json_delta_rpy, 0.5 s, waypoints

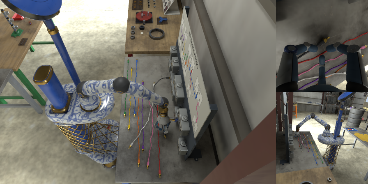R 609 -171 43, 8 -37 -93, -72 -66 20, 26, tips 0 -21 133, 18 10 132, -19 11 132. Base. Camera 475 -745 1305, -4 59 -81, 100 3 -3

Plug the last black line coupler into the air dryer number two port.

{"arm": {"position": {"x": 8.3, "y": -14.9, "z": -34.6}, "rotation": {"roll": 0.3, "pitch": 0.0, "yaw": 3.1}, "index": {"index_x": 0.3, "index_y": 0.6, "index_z": 0.3}, "middle": {"middle_x": -0.6, "middle_y": 0.0, "middle_z": -0.4}}, "base": {"forward": 0.2, "left": 0.1, "turn_left": 0.0}}
